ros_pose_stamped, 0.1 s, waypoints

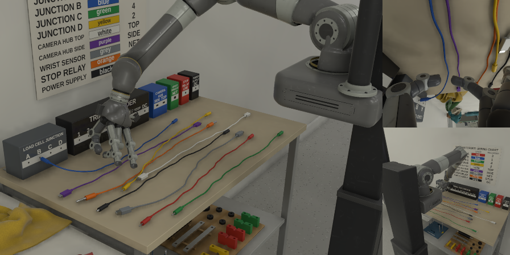R 639 320 50, 4 42 -91, -97 22 6, 20, tips 0 -23 158, 30 124 157, 0 20 160, -30 125 157. Base. Camera -388 1323 761, 52 -76 -40, -82 -58 3
pose: {position: {x: 0.6394, y: 0.3198, z: 0.0497}, orientation: {x: -0.605, y: 0.766, z: 0.156, w: 0.151}}
gripper: {position: 0.0200}
thumb: {thumb_x: 0.0000, thumb_y: -0.0231, thumb_z: 0.1582}
index: {index_x: 0.0303, index_y: 0.1245, index_z: 0.1567}
middle: {middle_x: 0.0000, middle_y: 0.0202, middle_z: 0.1603}
ring: {ring_x: -0.0303, ring_y: 0.1250, ring_z: 0.1566}
base: {forward: 0.0000, left: 0.0000, turn_left: 0.000}

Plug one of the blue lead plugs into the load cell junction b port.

pose: {position: {x: 0.6398, y: 0.3208, z: 0.0545}, orientation: {x: -0.592, y: 0.776, z: 0.154, w: 0.153}}
gripper: {position: 0.0196}
thumb: {thumb_x: 0.0000, thumb_y: -0.0232, thumb_z: 0.1578}
index: {index_x: 0.0303, index_y: 0.1242, index_z: 0.1572}
middle: {middle_x: 0.0000, middle_y: 0.0202, middle_z: 0.1604}
ring: {ring_x: -0.0303, ring_y: 0.1259, ring_z: 0.1565}
base: {forward: 0.0001, left: 0.0000, turn_left: 0.000}
